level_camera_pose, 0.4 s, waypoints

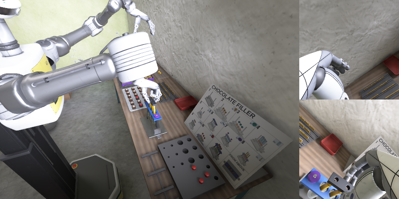R -7 497 654, 7 99 -14, 94 -2 34, 18, tips 16 33 134, 26 68 135, 7 67 135, -11 47 60. L -47 225 990, 0 100 0, -94 0 -33, 104, tips 9 10 133, 25 -112 135, 6 -113 135, -11 -113 131. Base. Camera 697, -2 60 80, 100 4 0
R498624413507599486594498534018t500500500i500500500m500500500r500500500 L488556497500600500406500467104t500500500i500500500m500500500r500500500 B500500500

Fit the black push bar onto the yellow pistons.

R498626413507599486594498534003t500526490i498486495m499486494r500499500
